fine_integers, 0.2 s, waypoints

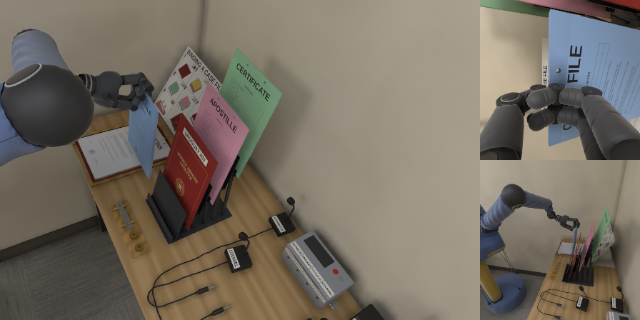R 628 -783 302, 46 -78 -43, -23 36 -90, 0, tips 0 -11 163, 15 -26 117, -15 -27 117. Base. Camera -248 -946 1014, 67 -13 -73, -1 -98 18
62781,-78336,30196,-6570,23549,-14972,0,0,-1134,16288,1517,-2623,11743,-1517,-2667,11707,0,0,0

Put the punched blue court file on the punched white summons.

64830,-75940,30306,-6641,23598,-14751,0,0,-420,15783,1517,-2669,11832,-1517,-2640,11832,5,3,2
